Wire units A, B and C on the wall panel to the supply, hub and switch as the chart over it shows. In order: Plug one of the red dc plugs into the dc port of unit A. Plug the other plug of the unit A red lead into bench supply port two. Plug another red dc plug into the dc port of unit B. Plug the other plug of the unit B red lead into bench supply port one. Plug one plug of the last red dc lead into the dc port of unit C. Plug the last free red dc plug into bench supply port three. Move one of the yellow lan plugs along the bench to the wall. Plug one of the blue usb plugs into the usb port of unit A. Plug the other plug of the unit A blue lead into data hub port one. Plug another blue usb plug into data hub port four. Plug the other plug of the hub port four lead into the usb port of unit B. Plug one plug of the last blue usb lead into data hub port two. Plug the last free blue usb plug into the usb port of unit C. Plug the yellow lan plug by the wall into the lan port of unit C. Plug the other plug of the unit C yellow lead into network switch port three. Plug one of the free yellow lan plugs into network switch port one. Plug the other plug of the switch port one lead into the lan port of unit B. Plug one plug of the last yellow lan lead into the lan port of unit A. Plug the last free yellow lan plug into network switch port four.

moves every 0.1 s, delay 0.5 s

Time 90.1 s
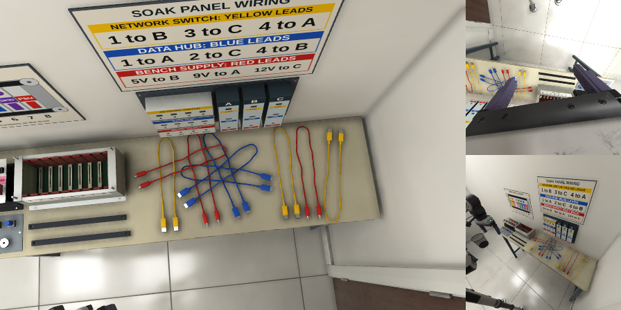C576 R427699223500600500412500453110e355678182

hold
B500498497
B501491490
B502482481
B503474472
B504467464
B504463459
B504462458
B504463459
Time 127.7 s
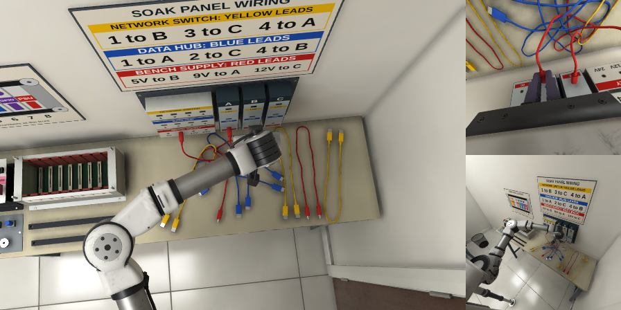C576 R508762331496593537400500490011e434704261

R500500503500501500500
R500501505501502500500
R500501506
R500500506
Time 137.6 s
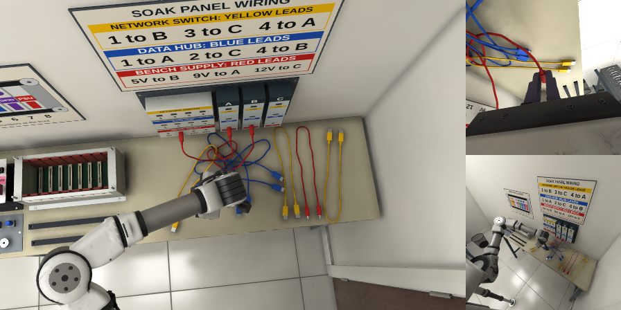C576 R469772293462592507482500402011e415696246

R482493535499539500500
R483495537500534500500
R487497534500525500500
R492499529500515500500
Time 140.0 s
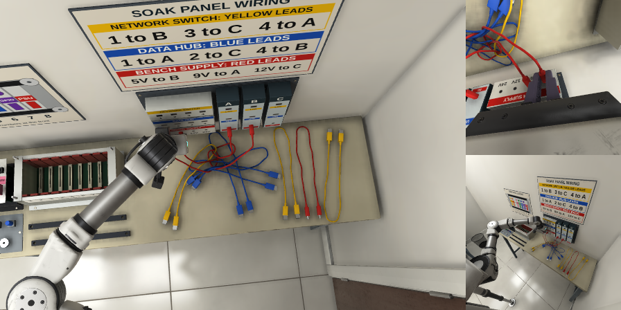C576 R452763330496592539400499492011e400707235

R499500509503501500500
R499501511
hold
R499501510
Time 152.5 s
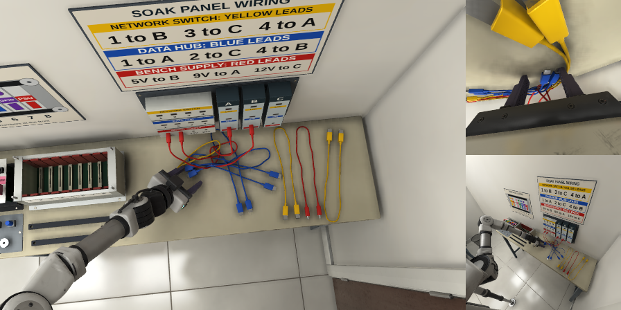C576 R465792312547571553425500566058e402687226

R500501500500500500497
hold
R500500500500500500497
hold
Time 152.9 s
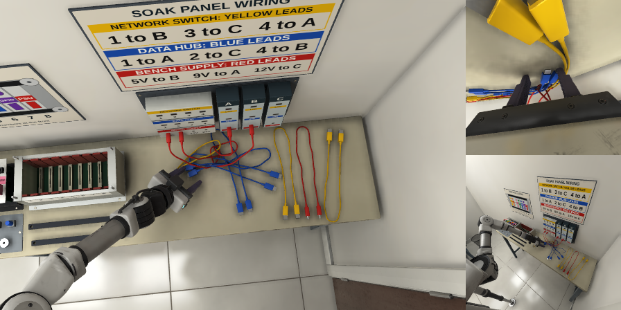C576 R465791312547571553425500566052e402688226

R500500500500500500497
hold
R501500500500500500497
hold
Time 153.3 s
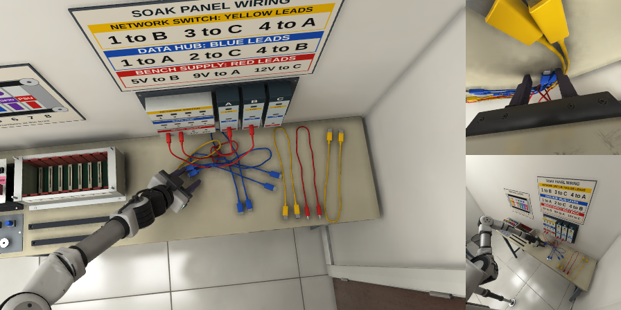C576 R465792312547570553425500566046e401688225

R500501500500500500497
hold
R500500500500500500497
R500500501
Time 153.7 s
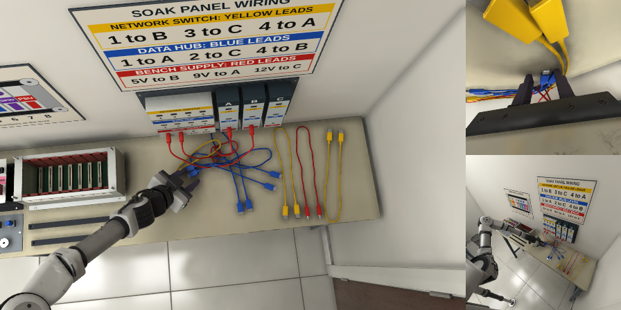C576 R465792312547570553425500566040e401688225

R500500500500500500497
R500500500
R500500500500500500497
hold
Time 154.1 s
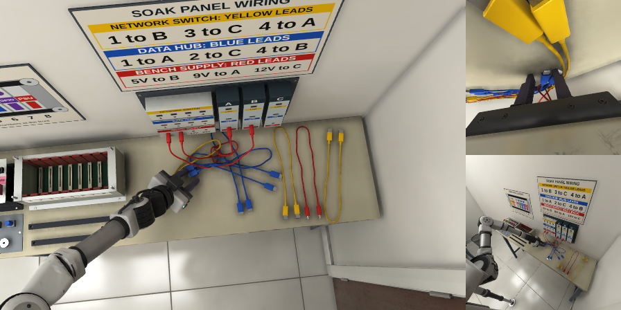C576 R465792312547570553425500566034e401688225

R500500500500500500497
hold
R500500500500500500497
hold
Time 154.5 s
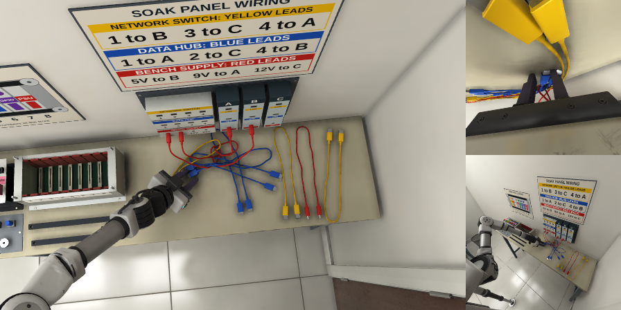C576 R465792312547570553425500566028e401688225

R500500500500500500497
hold
R500500500500500500497
hold
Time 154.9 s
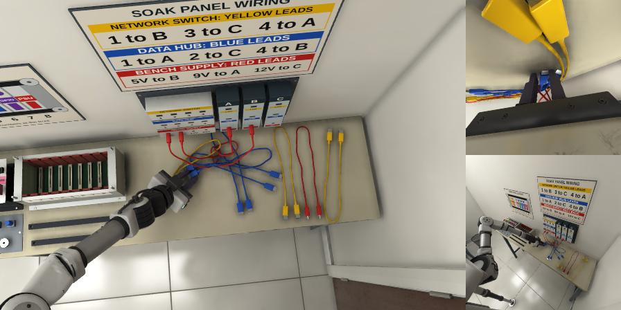C576 R465792312547570553425500566022e401688225

R500501500500500500497
hold
R500500500500500500497
R501500500
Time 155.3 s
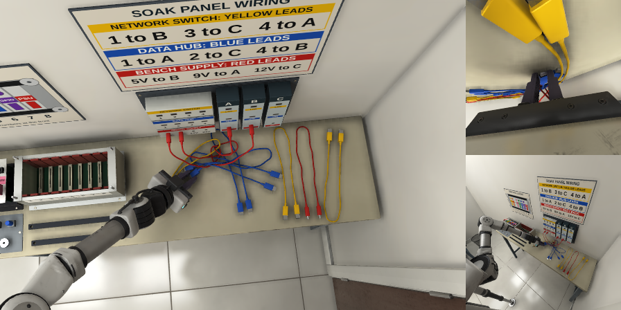C576 R465792312547570553425500566016e401688225

R501501500500500500497
hold
hold
R500501501
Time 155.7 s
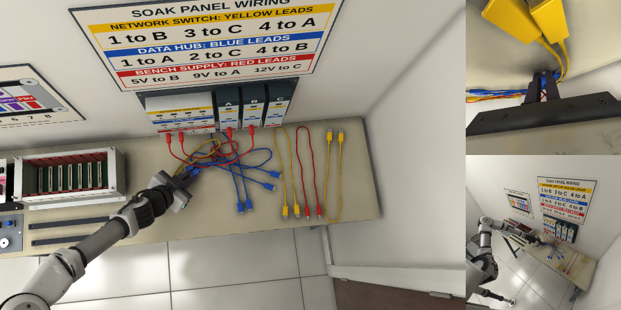C576 R465792312547570553425500566010e401689225

hold
hold
hold
hold
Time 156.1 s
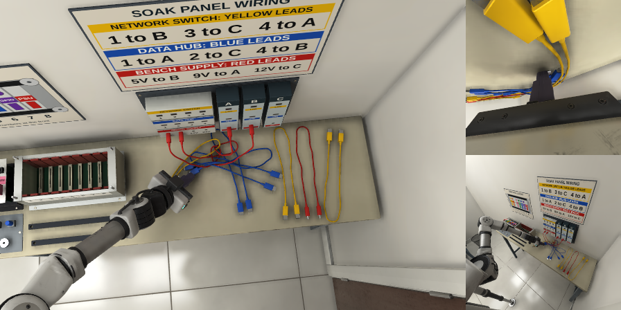C576 R465792312547570554425500566000e401689225

hold
R500493499499495500500
R500485499499490500500
R504485504500484500500
R507490511500482500500
R507498514500485500500
R505504511501490500500
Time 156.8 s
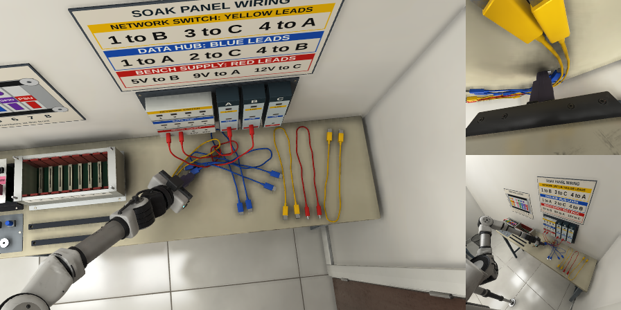C576 R465792312547570553425500566000e401689225

R503509506501494500500
R501510502
hold
R500503500
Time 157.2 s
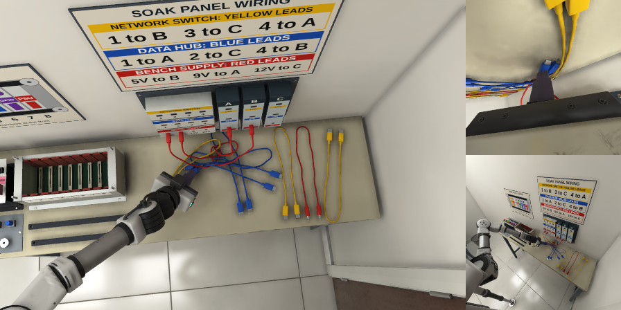C576 R467787313536571561413500550000e393699220

hold
hold
hold
R498501497
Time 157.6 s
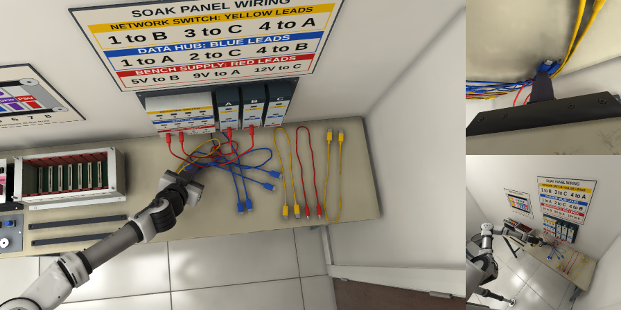C576 R468789317529570565409500541000e391709222

R496501494
R496501490500499500500
R496502487499497500500
R497502483499494500500
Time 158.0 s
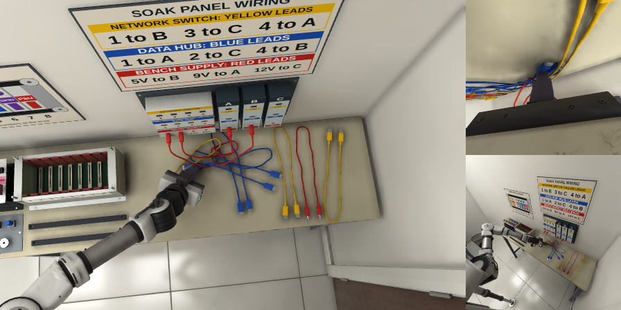C576 R468790317529570565409500541000e391710222

R499501481500492500500
R500501482500492500500
R500501485499494500500
R499502491499496500500
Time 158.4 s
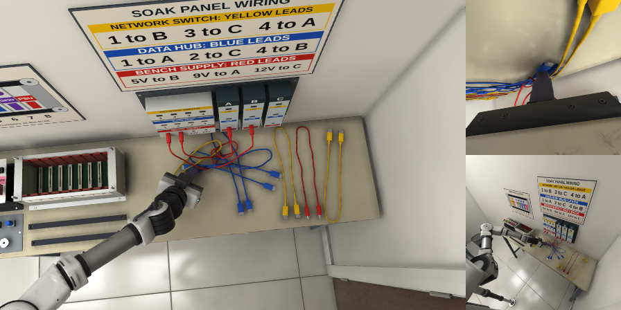C576 R467790314529570565409500541000e390710220

hold
R500501500
hold
R500499500500501500534
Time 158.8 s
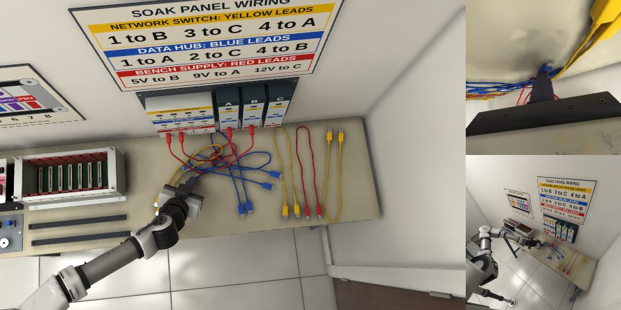C576 R467790308523570568405500532000e387715216

R499495500498504501500
R498491500496507502500
R496489501494513503500e513451502
R493491503491517504500e519445505
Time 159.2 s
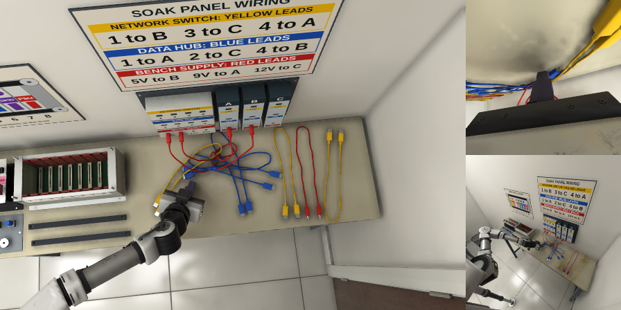C576 R466790305520571568404500528000e386717215

R491493506491518504500e522452508
R493496507492515504500e517471509
R496499505495509502500e509488506
hold
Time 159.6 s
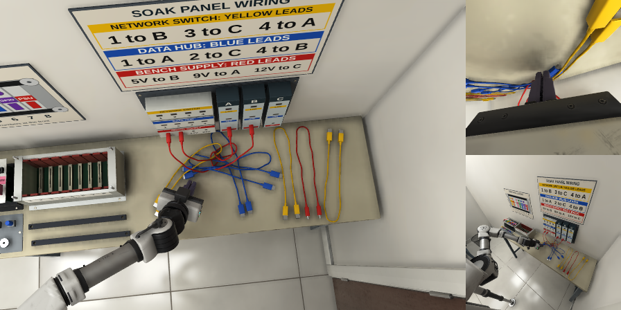C576 R466788305523573565406500533009e388710215

R500500499500501500500
hold
R500500499500499500500
R497497493500493500500e497498493
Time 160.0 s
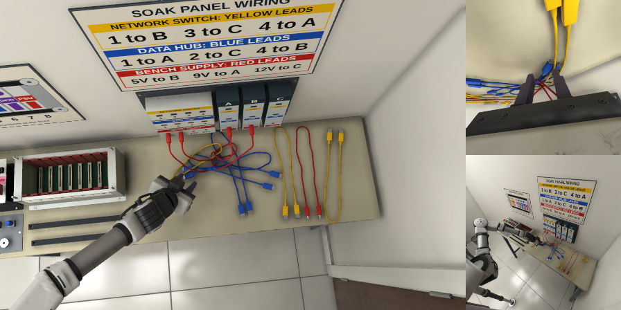C576 R463785308531581550416500554034e395692218

R494493486499486500500e492501485
R492490482498478501500e486514483
R492491483495472502518e484527490
R495495489488465502500e494528512
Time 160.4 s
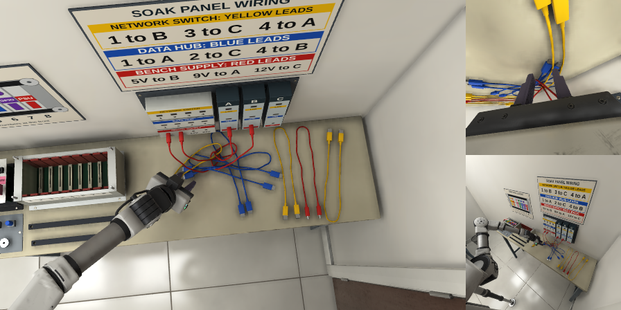C576 R463785308533582547418500557034e396691218

R498499494481460502500e507523534
R501502496478459500500e515517542
R502502496477458497500
R502502496478458493500
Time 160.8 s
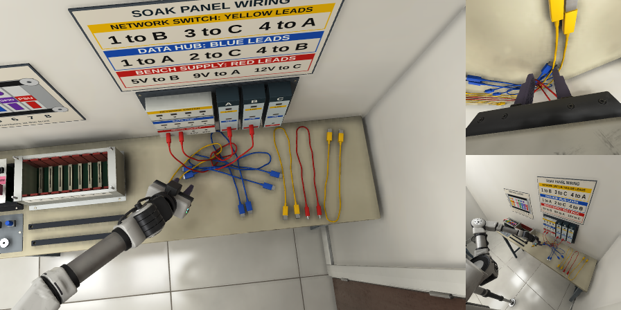C576 R461783303523583551409500541034e393692213

R501502496480458490500
R501502496482459487500
R501502497484459484500
R501502497486459482500
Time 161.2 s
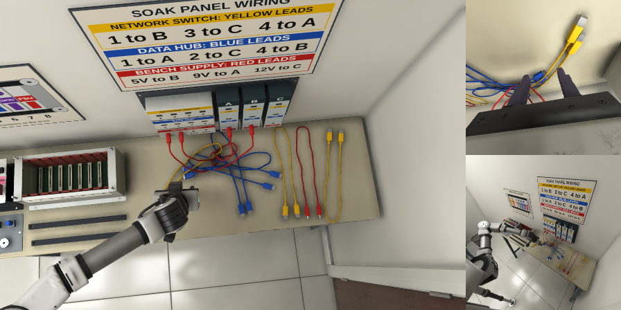C576 R459781300497593536401501488052e393702223

R500502497489458480500
R500502497493458479500
R500501497496459478500
R501501497499459478500
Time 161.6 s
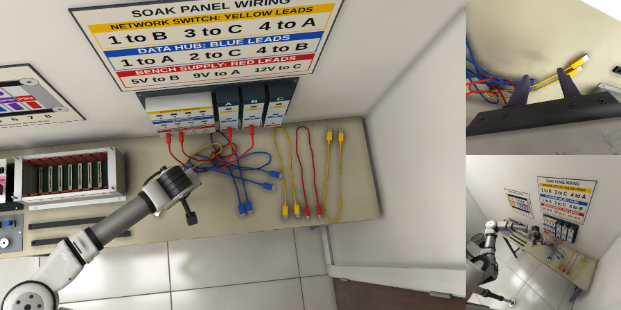C576 R460782298498600504426501433052e398705232

R501502497502460479500
R501506499503469483500
R501511503503479489500
R502517507502490495500
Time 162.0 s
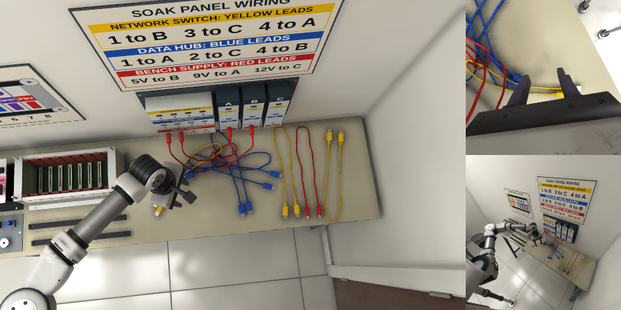C576 R460783297527596495477501403052e392714226

R501519509
R498515511500500500500
R495509514
R495504516
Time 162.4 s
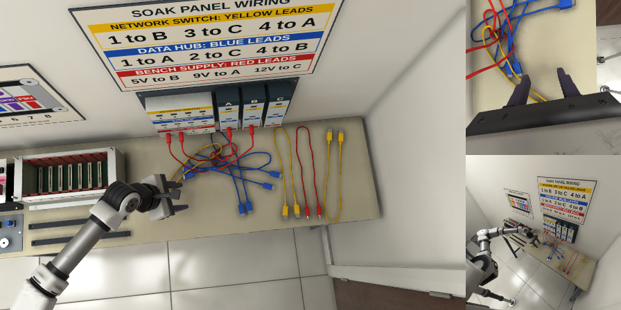C576 R460784296551584517531500405052e383723209

R496502519
R498500520
R498500520
R498500518
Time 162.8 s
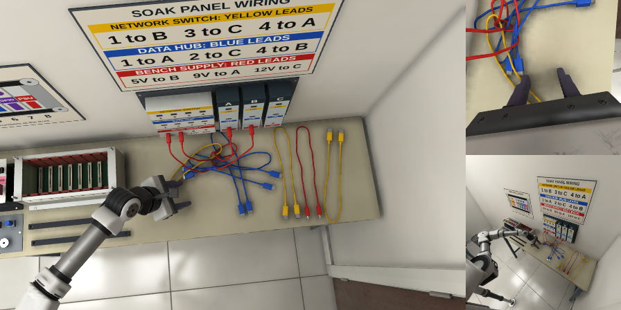C576 R460791299553582523540500408052e383728209

R498500515
hold
R500500503
hold
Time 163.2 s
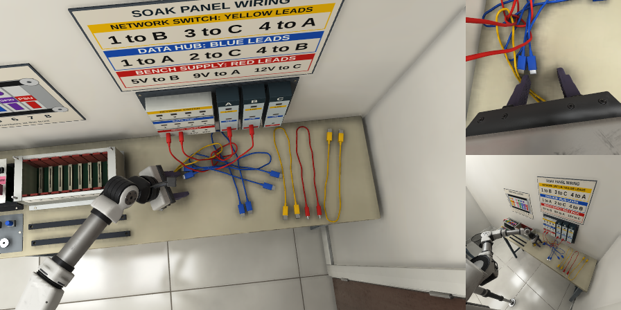C576 R459792307553582523540500408052e385730214

hold
hold
hold
hold
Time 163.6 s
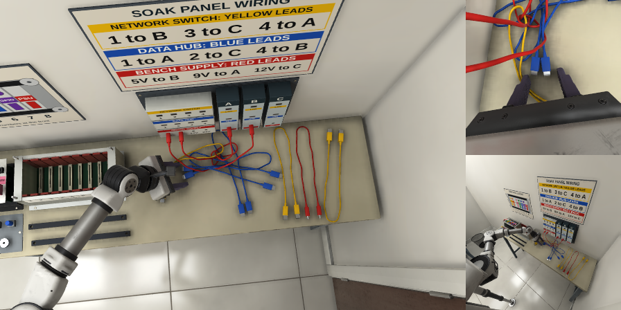C576 R458792313553582523540500408052e387731219

hold
hold
R502499502500505500500
R506499504500510500500
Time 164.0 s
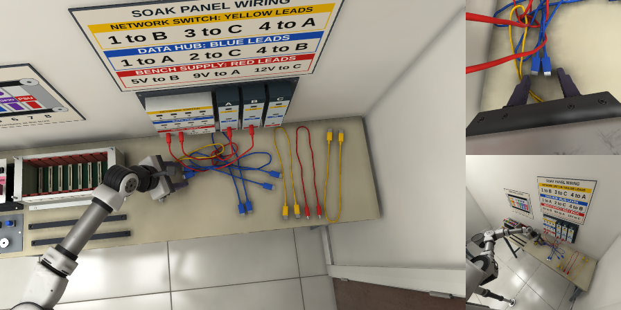C576 R458792313553582523540500408052e387731219

R509500505500511500500
R511500504500509500500
R510500503500506500500
R509500502500504500500
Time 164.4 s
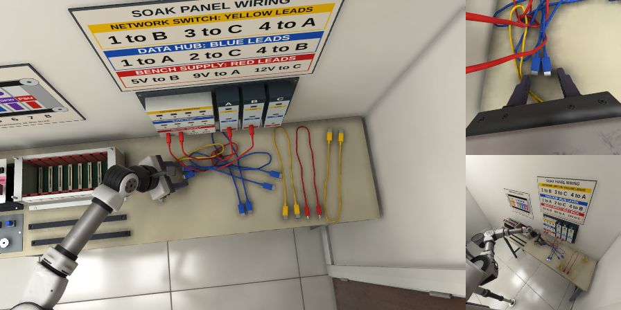C576 R458792313553582523540500408052e387731219

R505500502
hold
hold
hold
